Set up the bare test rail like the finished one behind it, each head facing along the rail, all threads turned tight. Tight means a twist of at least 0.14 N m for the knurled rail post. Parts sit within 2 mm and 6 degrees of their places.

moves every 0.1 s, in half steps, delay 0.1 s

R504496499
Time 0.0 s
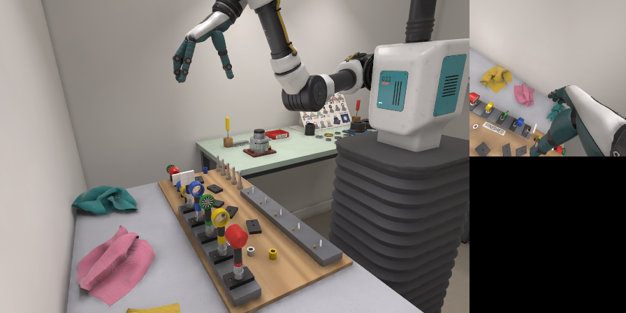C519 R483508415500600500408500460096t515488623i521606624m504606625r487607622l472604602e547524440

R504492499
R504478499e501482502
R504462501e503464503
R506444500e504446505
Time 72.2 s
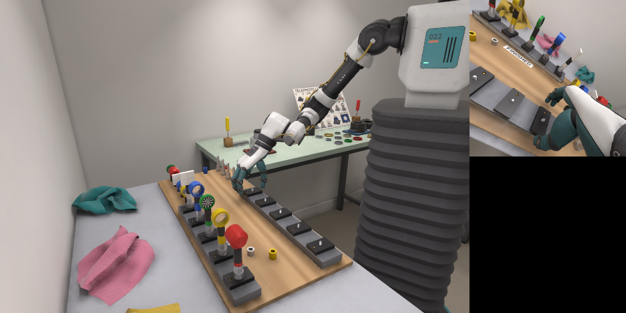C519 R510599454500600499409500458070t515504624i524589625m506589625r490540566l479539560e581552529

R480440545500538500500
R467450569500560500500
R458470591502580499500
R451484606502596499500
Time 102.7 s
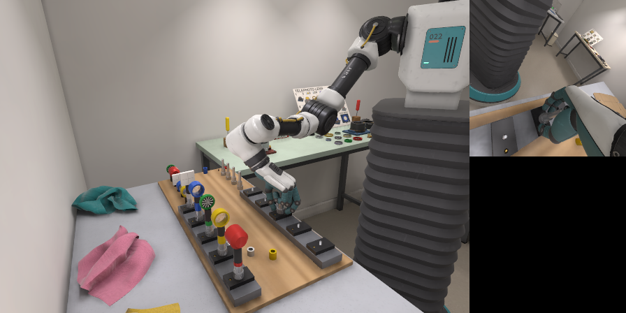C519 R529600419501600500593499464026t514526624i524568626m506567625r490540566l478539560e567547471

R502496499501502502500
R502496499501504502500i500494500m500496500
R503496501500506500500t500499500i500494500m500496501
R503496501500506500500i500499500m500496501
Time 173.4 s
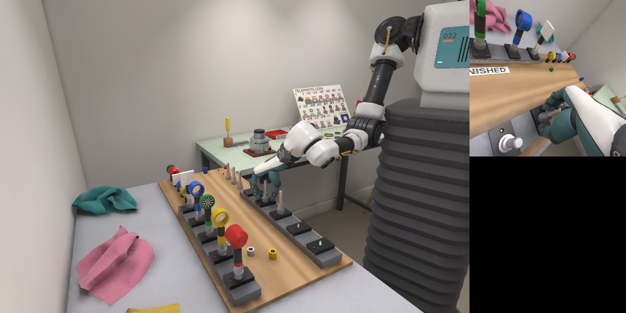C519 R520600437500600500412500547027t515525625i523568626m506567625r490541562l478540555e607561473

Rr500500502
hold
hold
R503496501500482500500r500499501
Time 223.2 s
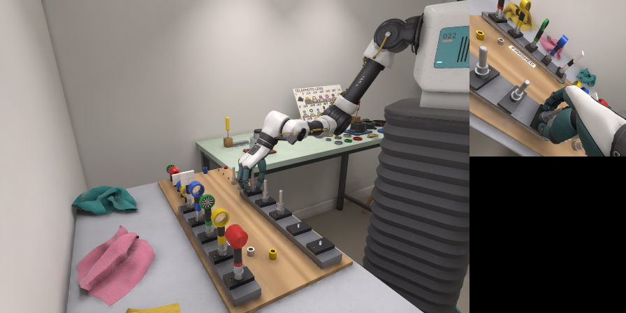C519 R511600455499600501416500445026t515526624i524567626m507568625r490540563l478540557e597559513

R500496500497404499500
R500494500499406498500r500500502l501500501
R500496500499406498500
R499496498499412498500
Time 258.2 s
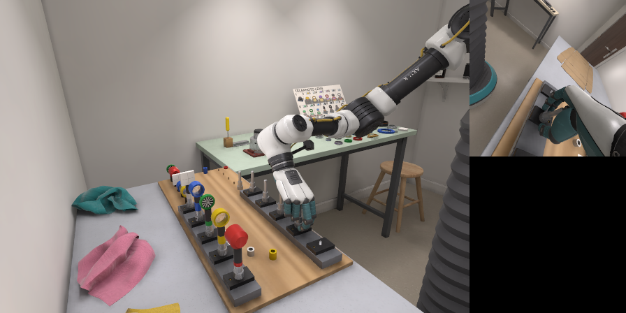C519 R538600401500600500548500412027t515526624i524568625m506568625r490540566l479539560e596545456

R504494499502416499500
R506494500502440499500
R505494502502470499500
hold
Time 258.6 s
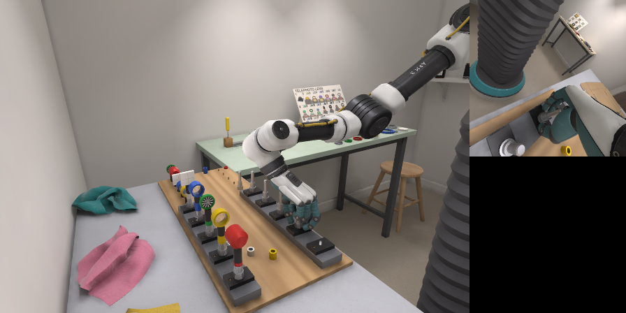C519 R537600400500600499584499446027t515526624i524568625m506568625r490540566l479539560e589540434

hold
hold
R504496499500502500500t500504500i500495500m500496500
R504496499500504500500t500505500
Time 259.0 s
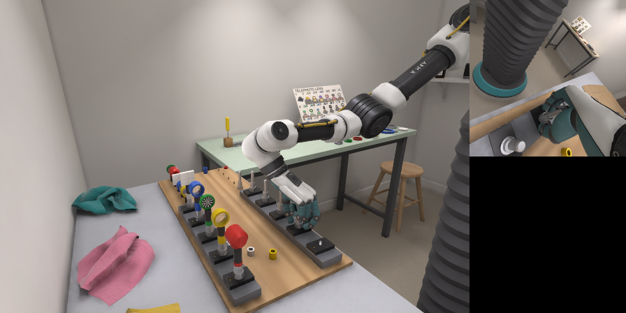C519 R538599401500600500586500449026t515526624i524567625m506568625r490540566l479539560e589539433

R504496499500506500500i500495500m500496500
R504496501500506500500t500501500i500495500m500496500
R504496501500508500500t500499500i500495500m500496500
R504496501501510502500i500495500m500496500
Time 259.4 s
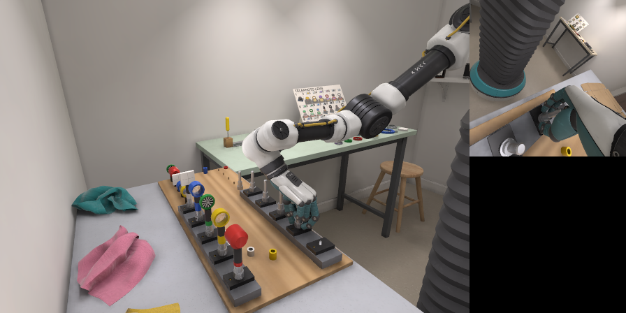C519 R538599401500600499584499446018t515529625i524561626m506562625r490540566l479539560e589539434

R503496501501522502500i500500499m500495500
R501496502500538500500m500495500
R501498504500568500500m500498500
R501498502500594500500t501507499i499495500m500498499l500500499
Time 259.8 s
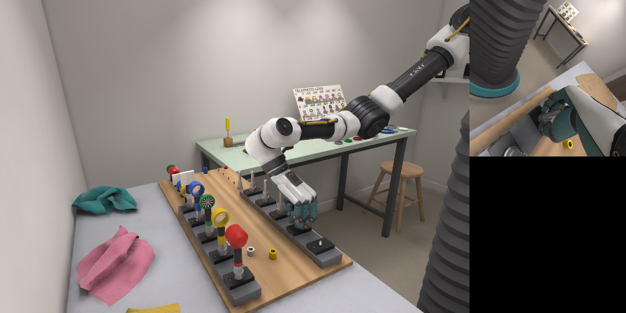C519 R538599400500600500572500431017t515528625i524561625m506559626r490540566l479539560e591541439

R503496503500606500500t501512497i499492499m500496497r500500497l500500498
R503496501498608501500t502516496i498490498m500493497l501500497
R504496501498602501500t502514496m500492496r500500497
R504496499498596501500t503513496i498491497r500500497l501500497
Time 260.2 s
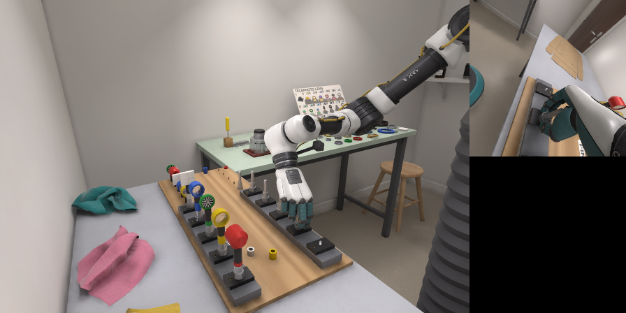C519 R537600401500600501518501402014t514531624i524560626m506560626r490540564l479539558e599545462

R504496499498594501500r500500497
R504496499501592502500l500500498
R504496499501594502500t504513496r500500497l500500498
R504496499501598502500
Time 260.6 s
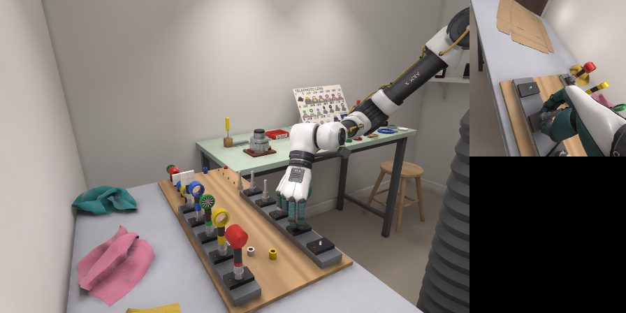C519 R537600401500600500448501414013t513531624i524559626m506559625r490540561l479539555e609549472

R504496499500602500500r500501497l500501498
R504496499500608500500
R504496499501612502500
R504496499503614501500i498491497m499493497r500501499l500501499
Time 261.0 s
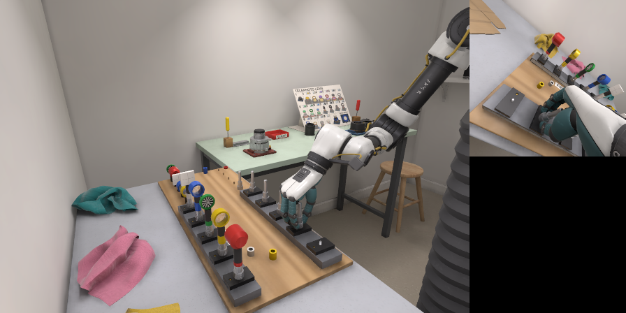C519 R537600401501600499405500468013t514531624i524559626m506559625r490540558l479540553e621560462

R504496499503616501500
R503496497502618499500
R503496497502618499500t504513497r499501499l500501499
R501496497502616499500
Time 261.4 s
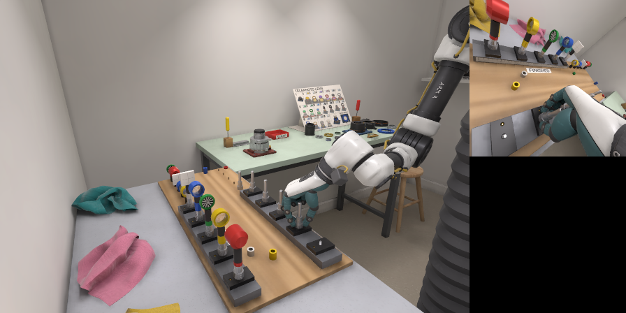C519 R538600401500600499407500536013t514531624i524559626m506559625r490541557l478541552e625565439

R503496497502616499500
R503496497502604499500t504513496r500502499
R504496499502584499500
R504496499502552499500
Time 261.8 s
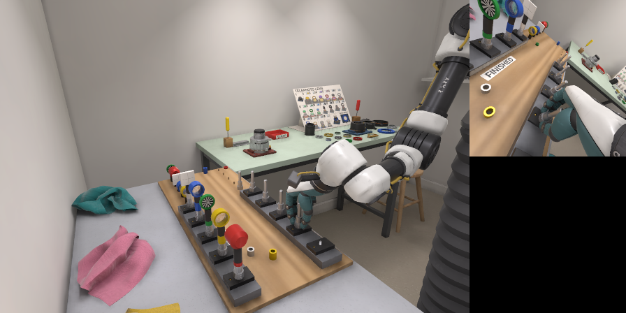C519 R538600401500600499458501591013t514531624i524559626m506559625r490542556l478542551e617559421

R502494499502526499500
hold
hold
R501496497500496500500m500495498
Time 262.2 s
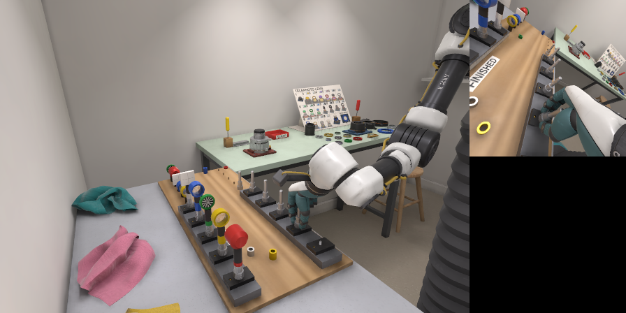C519 R538600401500600500481500598013t514530624i524559626m506559625r490543556l478542551e612555416

R501496497500482500500t502506499i499496499m500498499
R501496497498462501500t500499500i500501500m500501500
R502496499498430501500t500497500i500502500m500502500
R502496499500400500500t500496500i500504500m500504500
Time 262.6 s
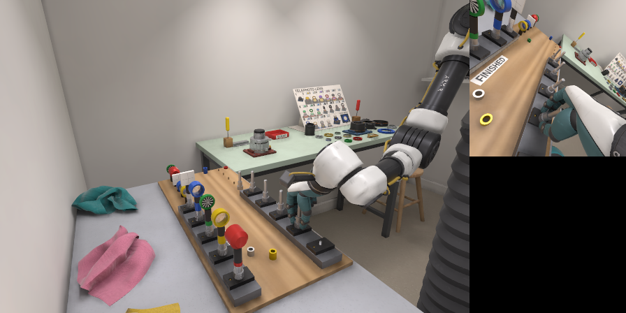C519 R538600401500600500470500595015t515530624i524560626m506560626r490543556l478542551e614557418

R502496499500386500500t500494500i500508499m500507499r500498502l500499502
R502496499501384502500t500498500m500508499r500499504l501498503
R503498501501384502500i500504500m501505500r500498507l501498506
R504498501500382500500m501501500l500500504
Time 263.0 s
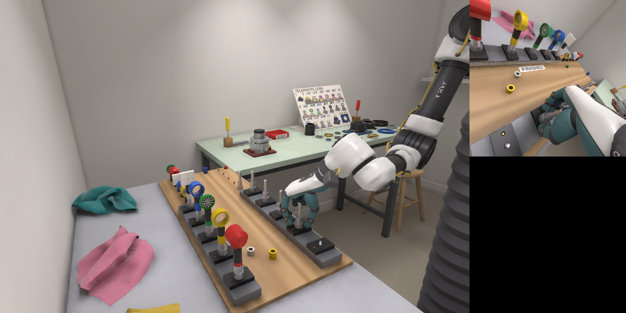C519 R537600401500600500409500542028t514525624i524568625m506568625r490542558l478540553e624564434

R504498501500384500500i499499500r500499503l500500502
R502496499498382501500m500499500r500500502l500500502
R502498499498388501500r500500502
R502496499499392498500
